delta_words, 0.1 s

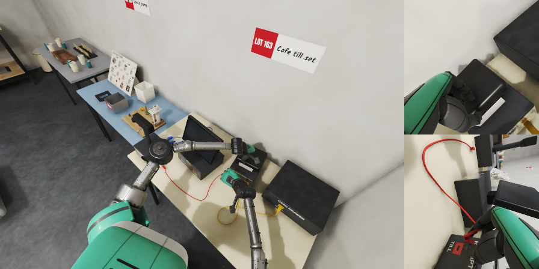R 173 874 482, 34 77 54, -83 -2 55, 3, tips 15 34 124, 16 59 125, 6 45 63, -10 42 56, -22 42 51. L 260 814 562, 3 100 0, -73 2 -68, 13, tips 15 -26 125, 15 -66 125, 7 -43 74, -10 -40 66, -21 -39 60. Base. Camera 963, 2 74 68, 100 -2 0

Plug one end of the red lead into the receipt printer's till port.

R right 3 down 1 away 3 tipaway 0 close 3t505532485i506468484m500500500r500499501l501500500 L left 1 down 17 near 1 tipnear 1 tipleft 2 open 1t500500500i500497501m500500500r500500500l499500500 B500500500
